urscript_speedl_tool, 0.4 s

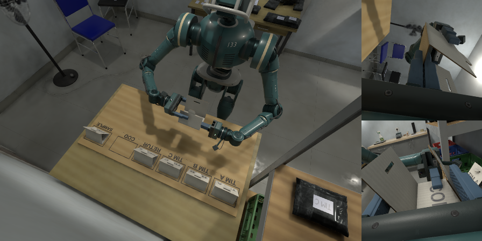R 43 778 535, 90 0 -43, -43 0 -90, 84. L 84 832 491, -91 -1 43, 0 -100 -2, 1. Base. Camera 1050, 0 85 52, 100 0 0

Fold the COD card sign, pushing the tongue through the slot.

speedl(in_tool([0.004, -0.003, 0.001, 0.00, 0.01, 0.00]), a=5) # right
rq_move(148) # right
speedl(in_tool([0.000, 0.000, 0.000, 0.00, 0.00, 0.00]), a=5) # left
rq_move(255) # left
set_base([0.000, 0.000, 0.000])
